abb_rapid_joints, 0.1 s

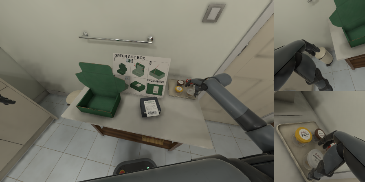R joints -5 61 3 106 52 -57 6, 540 -493 64, 5 -10 -99, 100 9 4, 82, tips 17 -2 124, 28 96 125, 6 97 125, -13 40 66. L joints -21 53 55 135 76 -97 9, 361 487 268, 0 0 -100, -100 0 0, 96, tips 17 13 122, 29 -106 123, 6 -107 125, -13 -40 67. Torso joints 586. Base. Head -8 48. Camera 128 -11 579, 66 -9 -74, -14 -99 0
T_ROB_R: MoveAbsJ [-5.3,61.1,3.0,105.5,51.7,-56.6,6.4], vmax, fine, tool0;
T_ROB_R: g_MoveTo 82.2;
T_ROB_R: Set_thumb [17.2,-2.1,123.8];
T_ROB_R: Set_index [28.1,95.8,124.9];
T_ROB_R: Set_middle [5.6,97.3,124.6];
T_ROB_R: Set_ring [-13.1,39.9,65.9];
T_ROB_L: MoveAbsJ [-21.0,53.0,55.0,134.7,75.6,-97.2,8.7], vmax, fine, tool0;
T_ROB_L: g_MoveTo 96.0;
T_ROB_L: Set_thumb [16.8,13.0,121.8];
T_ROB_L: Set_index [29.1,-106.0,123.5];
T_ROB_L: Set_middle [5.6,-106.9,124.6];
T_ROB_L: Set_ring [-13.1,-40.1,66.9];
Set_torso [585.6];
Set_base [0.0,0.0,0.0];
Set_head [-8.0,47.9];

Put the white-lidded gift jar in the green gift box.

T_ROB_R: MoveAbsJ [-5.5,59.3,1.0,103.8,49.8,-54.1,5.8], vmax, fine, tool0;
T_ROB_R: g_MoveTo 71.5;
T_ROB_R: Set_thumb [17.2,7.8,124.8];
T_ROB_R: Set_index [28.1,91.8,125.9];
T_ROB_R: Set_middle [5.6,92.3,124.6];
T_ROB_R: Set_ring [-13.1,40.9,63.9];
T_ROB_L: Set_thumb [16.9,12.6,122.0];
T_ROB_L: Set_ring [-13.0,-40.1,66.8];
Set_base [0.1,0.0,0.0];
